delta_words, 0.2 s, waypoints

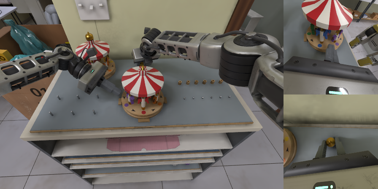R 0 401 571, -18 82 55, 95 1 31, 29. L -88 366 343, 83 50 -26, -30 0 -96, 0. Base. Head -2 48. Camera 431, 0 74 67, 100 0 0

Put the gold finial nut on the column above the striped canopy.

R right 0 tipaway 0 close 29 L right 0 B500500500 E499500
